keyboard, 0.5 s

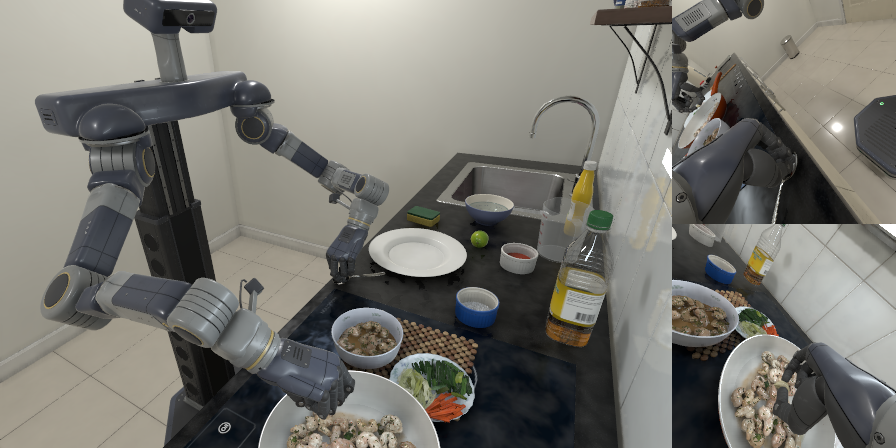R -32 498 396, 17 99 -1, 98 -17 -8, 1, tips 18 34 107, 19 56 108, 7 45 64, -10 42 57, -21 41 52. L -7 560 826, -1 100 0, 63 1 77, 0, tips 15 -44 123, 23 -49 125, 6 -47 124, -10 -43 57, -21 -41 52. Camera 1489, -1 44 90, 100 3 0

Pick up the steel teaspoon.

R> d4 f32 s11 x1 thumb 0 -4 2 index 0 3 1 L> a3 w2 q21 thumb 0 -3 -2 index -1 0 0 middle 0 2 -1 little -1 0 1
